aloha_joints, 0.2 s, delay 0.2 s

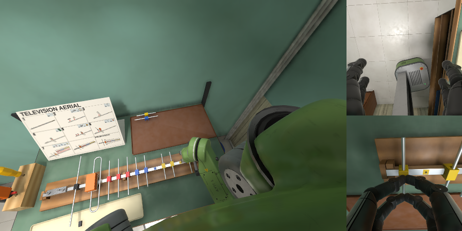R joints -5 -44 17 141 133 124 63, 269 -197 78, 24 -5 -97, 21 98 0, 0, tips 19 -2 146, 18 8 146, -18 5 145, -18 -5 145. L joints 100 -28 71 75 74 -164 137, 17 542 134, 0 0 -100, 96 -28 0, 126, tips 18 74 147, 18 -74 147, -18 -74 147, -18 74 147. Torso joints 794. Base. Head -25 55. Camera 92 -28 770, 52 -24 -82, -42 -91 0
[1.749, -0.495, 1.246, 1.311, 1.290, -2.854, 2.398, 1.00, 0.018, 0.074, 0.147, 0.018, -0.074, 0.147, -0.018, -0.074, 0.147, -0.018, 0.074, 0.147, -0.088, -0.776, 0.296, 2.454, 2.320, 2.160, 1.096, 0.00, 0.019, -0.002, 0.146, 0.018, 0.008, 0.146, -0.018, 0.005, 0.145, -0.018, -0.005, 0.145, 0.794, 0.000, 0.000, 0.000, -0.436, 0.961]

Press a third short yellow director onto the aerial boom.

[1.749, -0.497, 1.253, 1.307, 1.293, -2.857, 2.400, 1.00, 0.018, 0.074, 0.147, 0.018, -0.074, 0.147, -0.018, -0.074, 0.147, -0.018, 0.074, 0.147, -0.095, -0.777, 0.302, 2.455, 2.310, 2.173, 1.094, 0.00, 0.019, 0.013, 0.137, 0.018, -0.018, 0.133, -0.018, -0.017, 0.133, -0.018, 0.017, 0.133, 0.793, 0.000, 0.000, 0.000, -0.436, 0.961]
